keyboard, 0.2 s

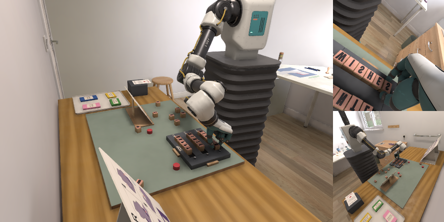R 201 484 703, 0 100 0, 90 0 43, 11, tips 14 29 124, 15 65 125, 7 45 63, -10 42 56, -22 42 51. Base. Camera 534, 1 44 90, 100 -2 0

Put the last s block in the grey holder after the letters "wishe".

> r7 z4 thumb 0 -2 0 index 0 1 0
